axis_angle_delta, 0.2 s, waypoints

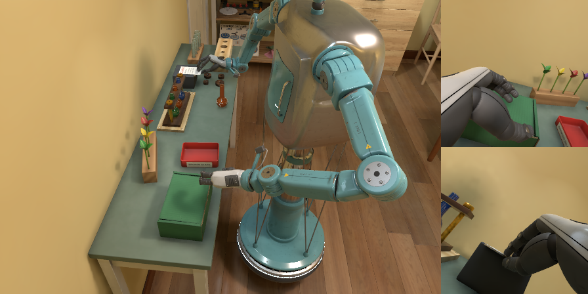R 343 -598 80, 86 5 -51, 51 -13 85, 3, tips 15 36 125, 22 52 126, 4 56 125. L 387 238 175, 20 -80 -57, -98 -21 -6, 56, tips 15 -11 125, 21 -82 125, 4 -82 125. Base. Camera 485 988 962, -11 -74 -67, -99 16 0

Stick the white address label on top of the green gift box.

right position: 0.1 0.0 0.0; gripper: 0.0; thumb: 0.1 1.4 -0.5; index: -0.1 -0.9 -0.5; middle: 0.0 -0.8 -0.2
left position: 0.0 -0.1 0.0; rotation: 0.22 -0.86 -0.45 0.7; thumb: 0.0 -0.1 0.0; index: 0.0 0.0 0.0; middle: 0.0 0.0 -0.1
base: 0.0 0.0 0.0
